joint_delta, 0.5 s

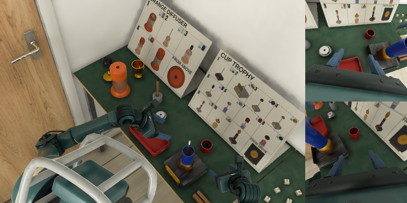R joints 29 30 -29 101 -122 66 -23, 534 -107 837, 43 60 -68, 81 -58 0, 71. L joints 31 39 -32 110 -129 68 2, 532 157 872, 54 -43 -72, -62 -78 0, 72. Torso joints 346. Base. Camera -76 -254 2021, 48 37 -80, 61 -79 0

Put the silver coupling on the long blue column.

L506507524348473441492500 B500500500
